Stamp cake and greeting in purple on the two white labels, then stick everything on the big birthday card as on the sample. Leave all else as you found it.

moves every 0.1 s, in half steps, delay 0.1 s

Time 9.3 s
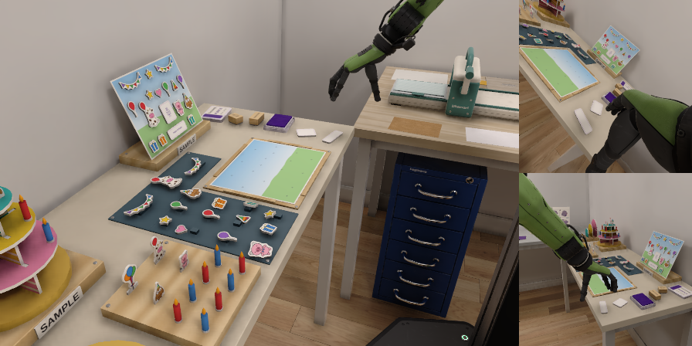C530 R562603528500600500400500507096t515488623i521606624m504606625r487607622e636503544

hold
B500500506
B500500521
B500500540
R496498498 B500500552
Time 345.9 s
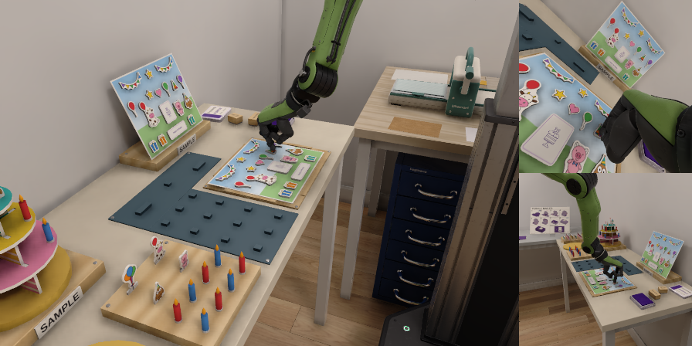C530 R507624495503599514409497541000t521544580i517547624m506543575r490540566e555512502

hold
hold
R502500500i499503501
R500496502500500500500i499504501
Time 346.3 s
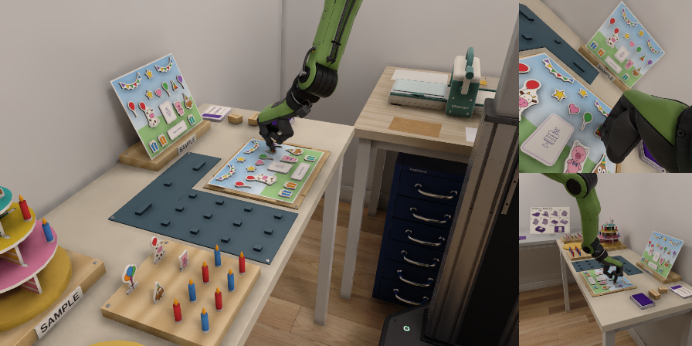C530 R507624495503599514409497541000t521544580i517548624m506543575r490540566e555512502

R491492505502502502500
R481490508502504504500i500498500
R472492513503506506500i500499500
R466498516505508509500i500498500
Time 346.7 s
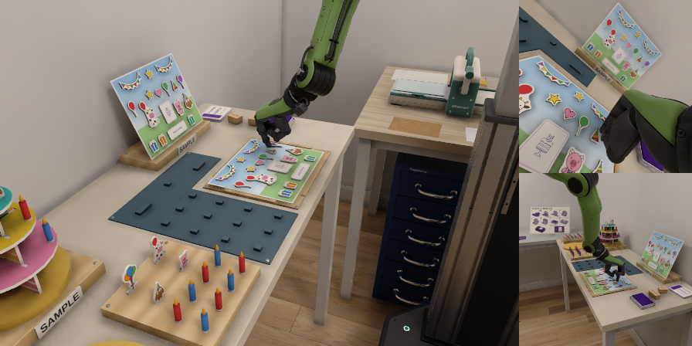C530 R504622496501599515410494542000t521544580i517550625m506543575r490540566e554511502

R466504518505508509500i500498500
R468506519503508506500
R479504512
R492502503
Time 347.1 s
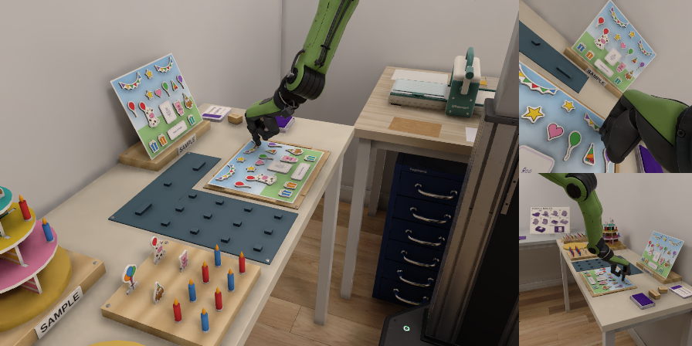C530 R497623500496598518413488547000t521544580i517548624m506543575r490540566e554515499

R498502498
R500502498
R500502500i500498500
R500502500500502500500
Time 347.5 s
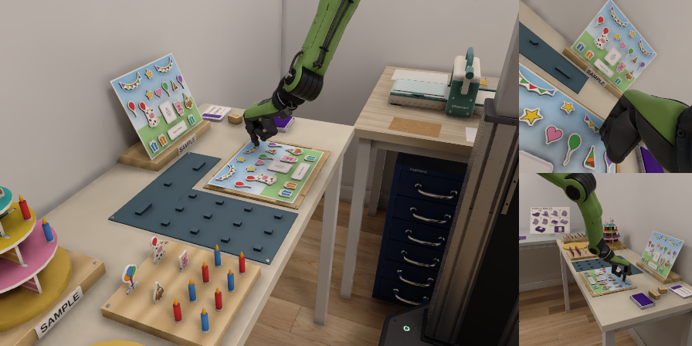C530 R497623500496598518413488547000t521544580i517548624m506543575r490540566e554516499

R500504500i500499500
Ri500501500
Ri500502501
hold
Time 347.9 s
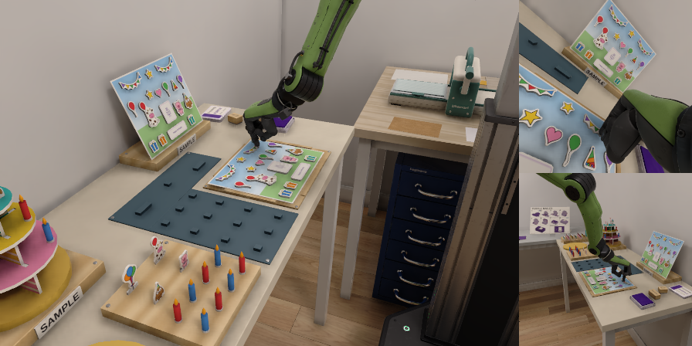C530 R497624500496598518413487548000t521544580i517547624m506543575r490540566e554516498

Ri500499500
Ri500501500
Ri499502501
R500500500
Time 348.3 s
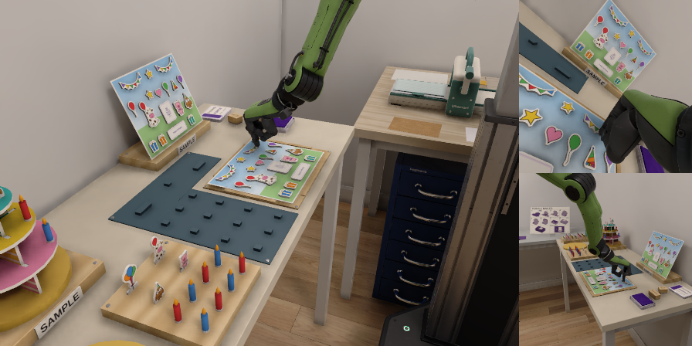C530 R497624500496598518413488548000t521544580i518546624m506543575r490540566e554516498

R502496500500500500500
R510492503500502500500
R519490506500504500500
R531492510500506500500i500499500
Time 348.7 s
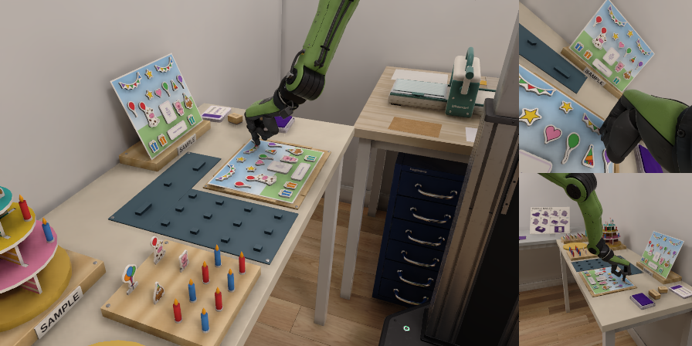C530 R498623501496598518413488549000t521544580i517549625m506543575r490540566e554515499

R539498512500508500500
R543504513500510498500
R541506515500510498500
R527506509
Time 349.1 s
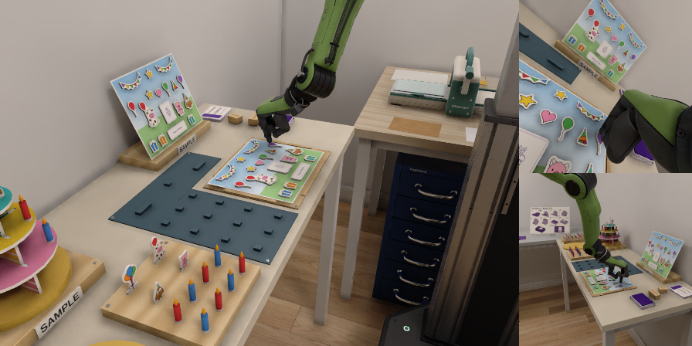C530 R506622503498598518417488554000t521544580i517547624m506543575r490540566e556513502

R510506503
hold
R500504498
hold
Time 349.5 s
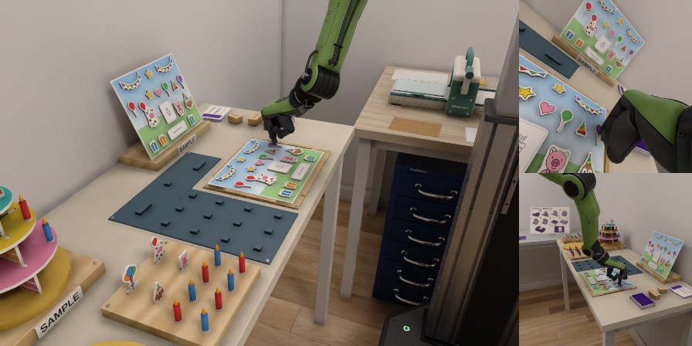C530 R508623504499598518417488555000t521544580i517547624m506543575r490540566e557514502

R502502500
R500502500
R500504500500500500500
hold
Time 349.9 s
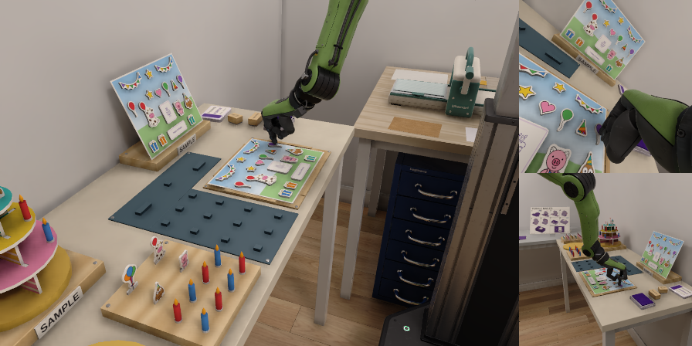C530 R508624504499598519417489555000t521544580i517547624m506543575r490540566e558514502

hold
R500500500
R502496498i500502501
R513492491
R526488483498498498500i500501500
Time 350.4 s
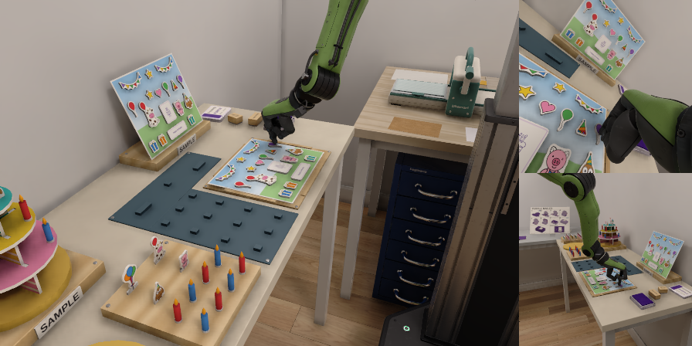C530 R508624504499598518417489555000t521544580i517547624m506543575r490540566e558514502

R539490476496498496500
R546496471494500495500
R552504470495502493500
R548508469495502493500
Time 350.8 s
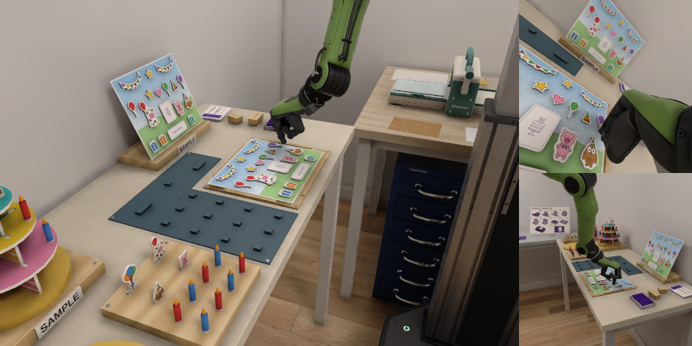C530 R516622499501599516417492555000t521544580i517548624m506543575r490540566e558511504

R530508481496500496500
R513506493498500498500
hold
R500504500
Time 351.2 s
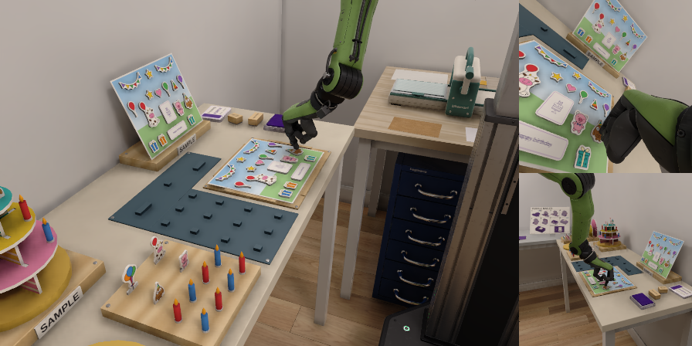C530 R522623495505599514417496556000t521544580i517548624m506543575r490540566e561512505

hold
R500502500
R500502500
hold
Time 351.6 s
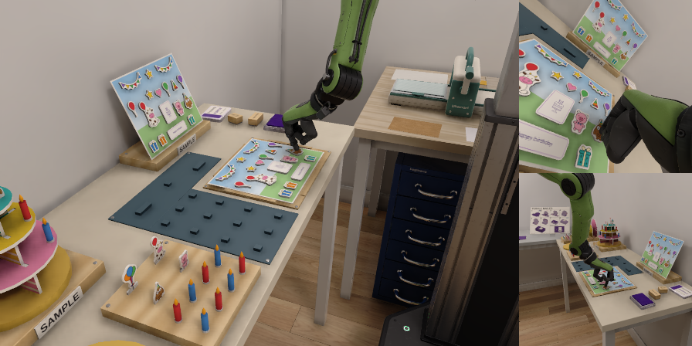C530 R522624495505599513417496556000t521544580i517548624m506543575r490540566e561513505

R500502500i499503501
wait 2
R500500500i500502501
R500496498
R507492493502500500500i500499500
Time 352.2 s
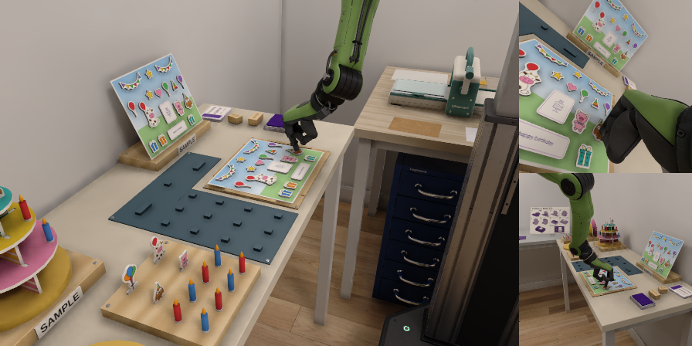C530 R522624495505599513417496556000t521544580i517550625m506543575r490540566e561513505

R516488484504500498500i500497499
R525492475506500497500
R530496467509500495500
R532504463509500495500
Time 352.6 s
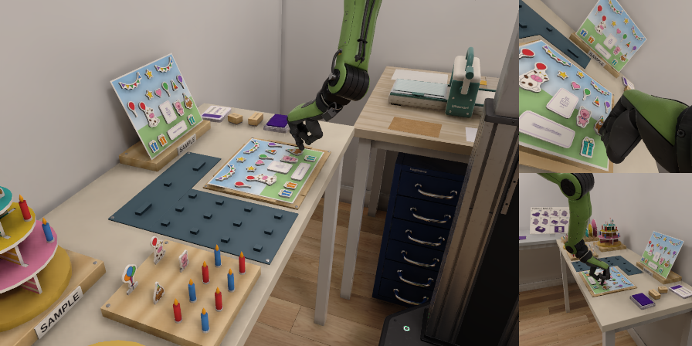C530 R526622491506598517417495556000t521544580i517548625m506543575r490540566e562513505

R530508467507500493500
R518508480
R509506493
R502504500
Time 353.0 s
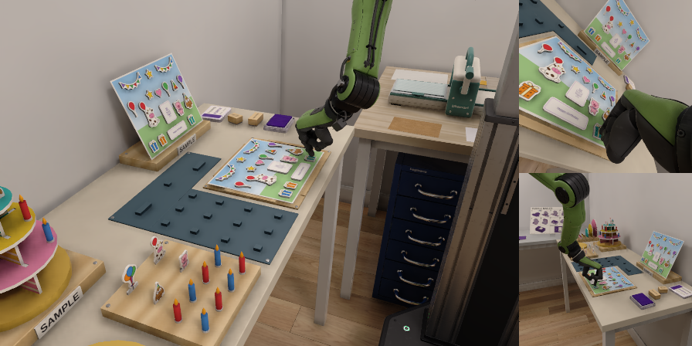C530 R531623485510597521417496555000t521544580i517548624m506543575r490540566e566519504

R500502500500500500500
R500502500
hold
R500504500
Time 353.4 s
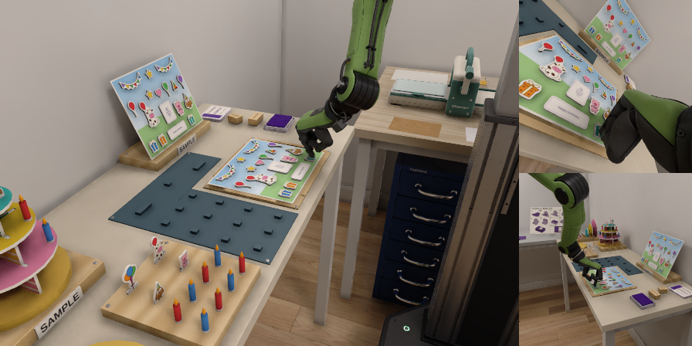C530 R531624485510597521417497556000t521544580i517548624m506543575r490540566e566519504

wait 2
R502502500500500500500
hold
Ri500501500
hold
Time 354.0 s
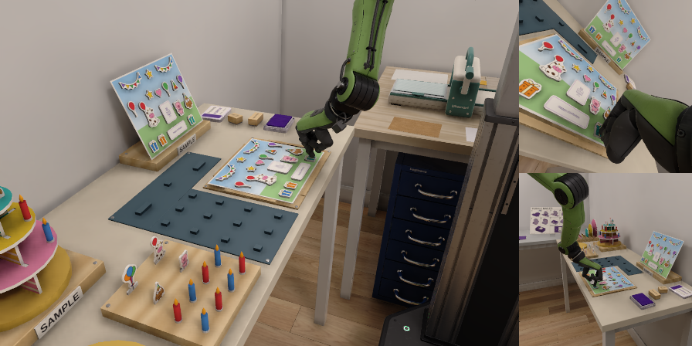C530 R531624485510597521417497556000t521544580i517547624m506543575r490540566e566520504

R500500500i500499500
R500498500i500503501
R498496500i500502501
R488490501498498502500i500499500
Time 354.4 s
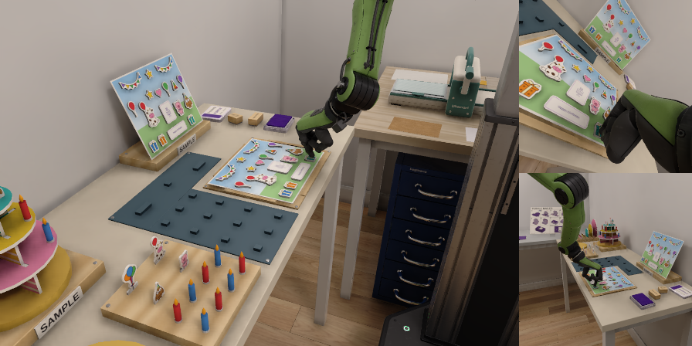C530 R531624485510597521417497556000t521544580i517549625m506543575r490540566e566520504

R476488499496494504500i500498499
R464490500493492505500
R456498499493492505500
R450504496494492503500
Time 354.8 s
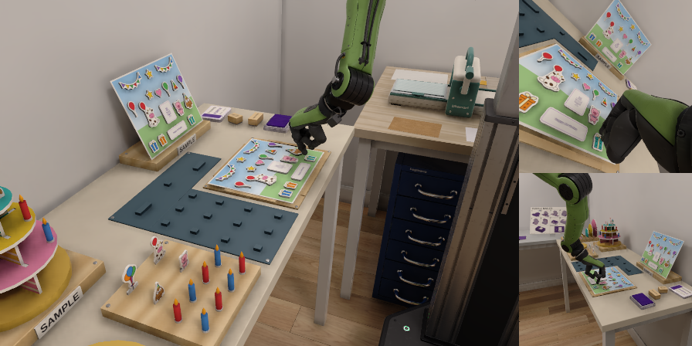C530 R525622485506598518415496552000t521544580i517548624m506543575r490540566e563516504

R456506495492492503500
R472504497
R490504501
hold
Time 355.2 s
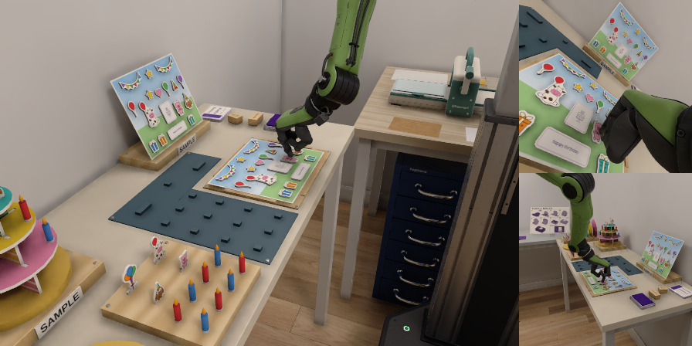C530 R518623485504599514413497549000t521544580i517548624m506543575r490540566e559515503

R500502500
hold
R500502500
R500504500i499504502
hold
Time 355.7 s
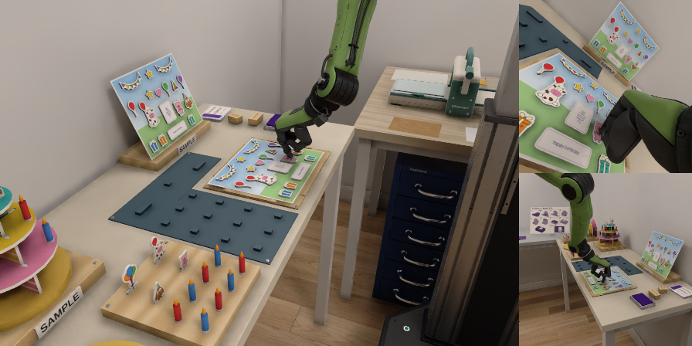C530 R517624485504599514413497549000t521544580i517548624m506543575r490540566e559516502

Ri499503501
R500504500i500501501
hold
Ri500501500
